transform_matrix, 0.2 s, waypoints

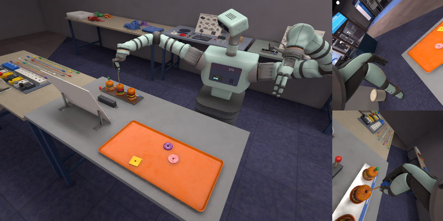R 293 -703 206, -3 1 -100, -36 -93 0, 9, tips 13 28 104, 17 50 105, 4 49 105. L 483 242 442, 0 0 -100, -100 0 0, 81, tips 13 10 103, 18 -89 104, 3 -90 105. Base. Camera 1229 124 782, -72 -33 -61, -45 89 4
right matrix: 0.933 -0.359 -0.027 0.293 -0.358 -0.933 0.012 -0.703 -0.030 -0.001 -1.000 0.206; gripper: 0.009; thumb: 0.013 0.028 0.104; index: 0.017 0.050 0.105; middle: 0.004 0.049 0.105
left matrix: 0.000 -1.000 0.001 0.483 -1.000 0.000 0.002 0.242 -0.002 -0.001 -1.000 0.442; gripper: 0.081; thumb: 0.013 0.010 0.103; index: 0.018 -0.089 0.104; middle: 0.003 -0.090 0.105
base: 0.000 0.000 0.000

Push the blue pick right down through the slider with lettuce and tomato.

right matrix: 0.933 -0.359 -0.031 0.293 -0.358 -0.934 0.018 -0.703 -0.036 -0.006 -0.999 0.199; gripper: 0.000; thumb: 0.015 0.041 0.100; index: 0.017 0.038 0.101; middle: 0.003 0.047 0.104
left matrix: 0.001 -1.000 -0.001 0.483 -1.000 -0.001 -0.001 0.242 0.001 0.001 -1.000 0.441
